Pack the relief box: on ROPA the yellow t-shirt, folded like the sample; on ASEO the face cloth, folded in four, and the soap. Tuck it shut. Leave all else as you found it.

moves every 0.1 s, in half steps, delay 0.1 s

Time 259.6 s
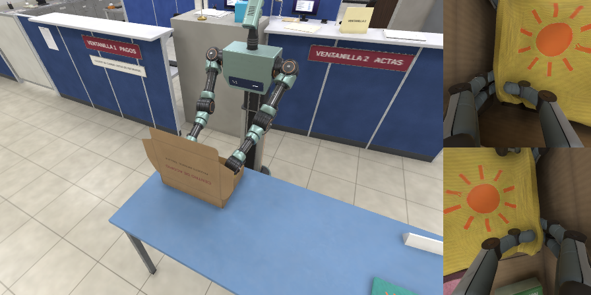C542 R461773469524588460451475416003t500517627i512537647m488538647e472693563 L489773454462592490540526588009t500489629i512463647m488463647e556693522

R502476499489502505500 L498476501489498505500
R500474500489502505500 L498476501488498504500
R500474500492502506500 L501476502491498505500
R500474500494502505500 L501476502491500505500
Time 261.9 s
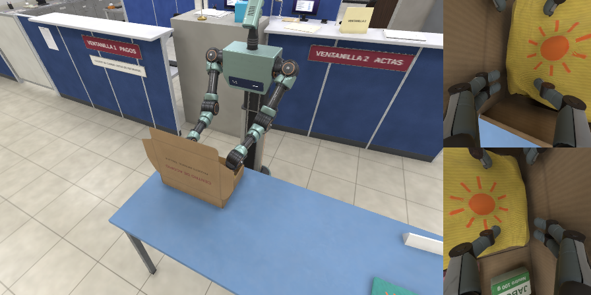C542 R460764468517585450452463421056t500463646i512536647m488536647e479701571 L489764454456588479536538585056t500537645i512464646m488464646e559701531

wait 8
R500498500498500501500t500508500i500492500m500493500 L500498500t500493500i500507500m500507500
R499498498t500512500i500488500m500488500 L499498498499500503500t500488500i500512500m500512500
R498500496498500501500t500512500i500488500m500488500 L498498496t500488500i500512500m500512500
R498498496498502501500t500505500i500497500m500496500 L499500498499500503500m500507500
R496498497498502501500t500509497i500493498m500493498 L498500496t500492498i500506499m500506499
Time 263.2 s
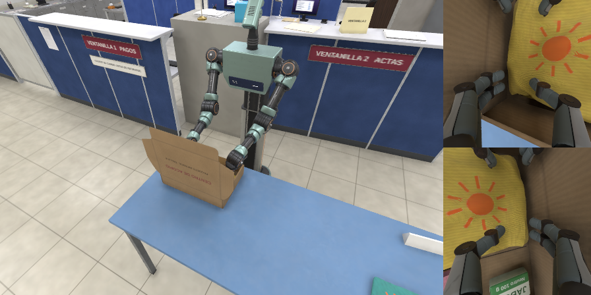C542 R460764467516585449452462421036t500473646i512526647m488526647e478701571 L488764453455587479536539585037t500527645i512473647m488474647e559701531

R498498496498500501500t500504500i500496500m500497500 L498500496497500504500t500498500i500503500m500503500
R498500496496500502500t500508498i500493499m500494499 L498498496t500493498i500506498m500506498
R499500498t500518493i500486496m500486496 L499498498499500503500t500482493i500515495m500515495
R499498498t500502500i500498500m500499500 L498498496499500503500t500497500i500502500m500502500
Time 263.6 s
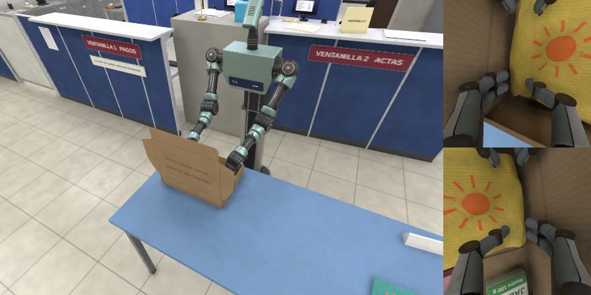C542 R459765466515584448452460422024t500480645i512521646m488521646e478701570 L488765452454586478535540584025t500521644i512479646m488479646e559700530

R498498496498502501500t500494502i500503501 L498498496499500503500t500491497i500508498m500508498
Lt500510504i500493503m500493503
R501498502t500494502m500503501 Lt500508503
Rm500501501
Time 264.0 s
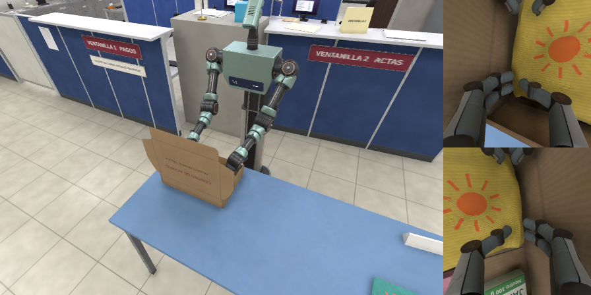C542 R459765465514583447451459423021t500481645i512519646m488519646e478700570 L487765451452585478534541584008t500512642i512487644m488487644e559700529

hold
hold
R501502502 L501502502
R501508502 L501508502
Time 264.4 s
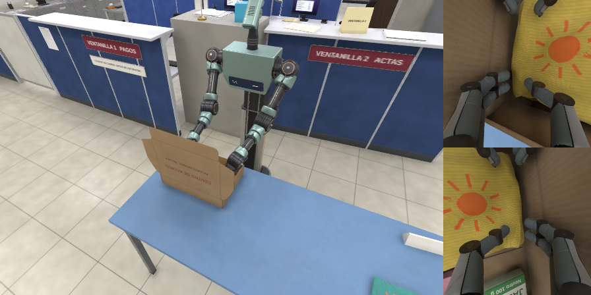C542 R459765465514583447451459423024t500479645i512520646m488520647e478700570 L487765451452585478535541584023t500521645i512480646m488480646e559700529

R501510502 L501510502
R501508502 L501508502
R501508502 L501508502
R499510503 L501508502
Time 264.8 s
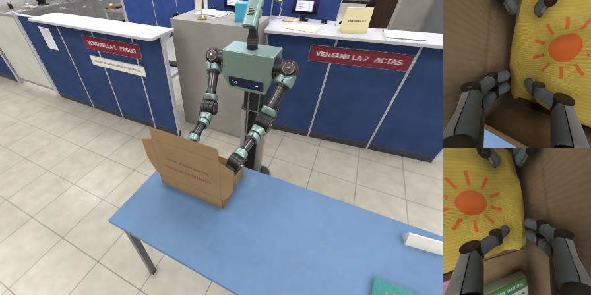C542 R459767465514584447451459423024t500479645i512520646m488520647e477700569 L487767451452585478535541584023t500521645i512480646m488480646e559699528

R499510503 L501510502497500499500
R501508502 L501510502
R500508500 L501508502
R501508502 L501508502
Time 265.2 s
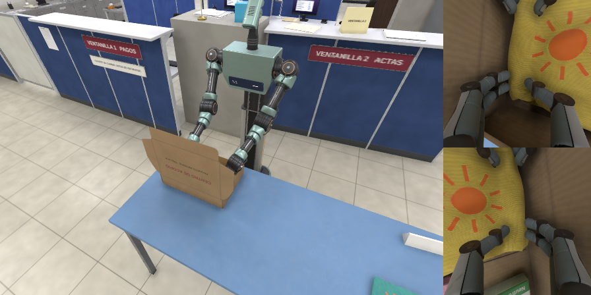C542 R458770465514583447451459423024t500479645i512520646m488520647e476699569 L487770451453585477535542584023t500521645i512480646m488480646e559699528

R501508502 L501508502
R501508502 L501508502
R501510502 L501510502
R501510502500498500500 L501510502
